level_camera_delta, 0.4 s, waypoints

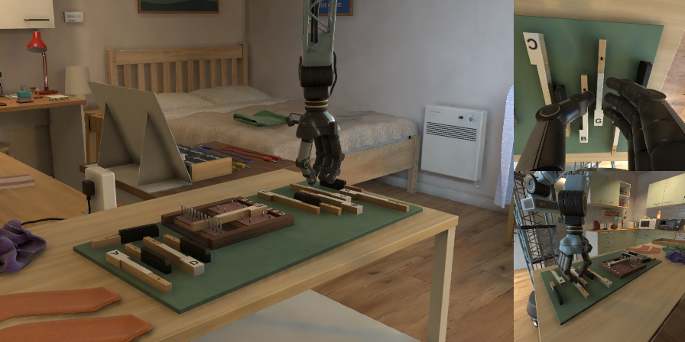R 160 403 1479, 4 100 3, 73 -5 68, 16, tips 0 -21 176, 30 19 178, 0 19 178, -30 19 178. Camera 473, 0 26 97, 100 0 0

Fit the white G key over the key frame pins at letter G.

R506524501500501500499t500500500i500500500m500500500r500500500
